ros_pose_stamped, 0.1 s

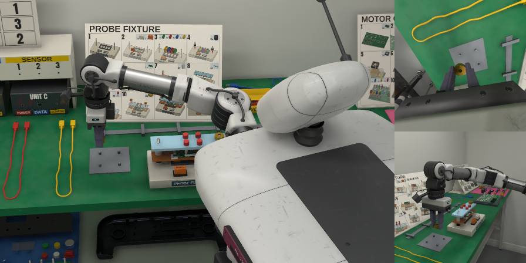R 786 250 100, 0 0 -100, 94 -34 0, 24. Camera -642 568 1205, 74 -32 -60, -37 -93 3
pose: {position: {x: 0.7855, y: 0.2501, z: 0.1001}, orientation: {x: 0.818, y: 0.575, z: 0.001, w: 0.000}}
gripper: {position: 0.0243}

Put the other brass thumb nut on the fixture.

pose: {position: {x: 0.7766, y: 0.2274, z: 0.1343}, orientation: {x: 0.813, y: 0.582, z: 0.001, w: 0.001}}
gripper: {position: 0.0184}
